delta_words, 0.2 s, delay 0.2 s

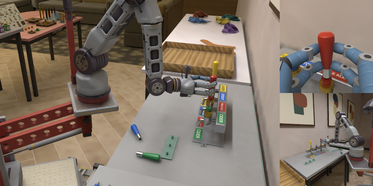R 320 502 1091, 98 7 17, 17 -2 -99, 18, tips 18 -16 145, 18 17 146, -18 14 144, -18 -13 144. Base. Camera 700, 1 45 89, 100 -2 0

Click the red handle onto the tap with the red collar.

R left 1 down 15 tipaway 0 close 15t500531482i500456470m500461474r500537476
